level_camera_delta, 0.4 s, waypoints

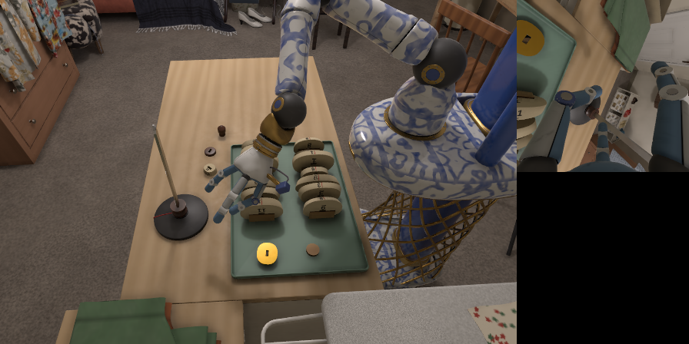R -68 633 450, -52 71 -48, -82 -58 2, 99, tips 0 -10 146, 71 41 147, -70 40 147. Base. Camera 803, 0 75 66, 100 0 0

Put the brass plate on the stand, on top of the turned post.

R630590458502515502499t500500499i500500500m501500500 B500500500
